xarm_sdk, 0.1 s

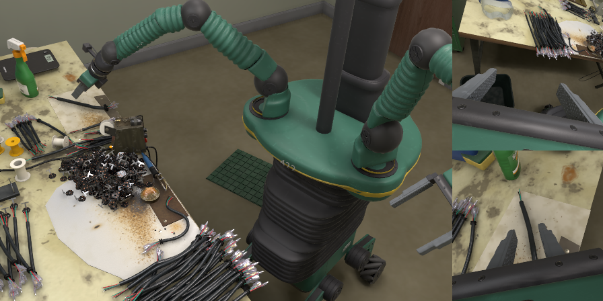R 411 -777 71, 20 -63 -75, -95 -30 0, 40. L 346 417 241, 57 -49 -66, -50 -85 19, 110. Base. Camera 1137 602 1061, -56 -51 -65, -68 73 1
right.set_servo_cartesian([411.0, -777.0, 71.2, 179.9, -41.4, -72.4])
right.set_gripper_position(310)
left.set_servo_cartesian([346.4, 416.6, 241.3, 163.7, -46.2, -18.4])
left.set_gripper_position(850)
base.move(0.0, 0.0, 0.0)

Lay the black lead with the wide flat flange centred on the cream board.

right.set_servo_cartesian([406.4, -765.5, 117.6, 179.9, -41.2, -72.5])
right.set_gripper_position(324)
left.set_servo_cartesian([346.3, 417.3, 241.1, 163.6, -46.3, -18.3])
base.move(0.2, -0.1, 0.0)
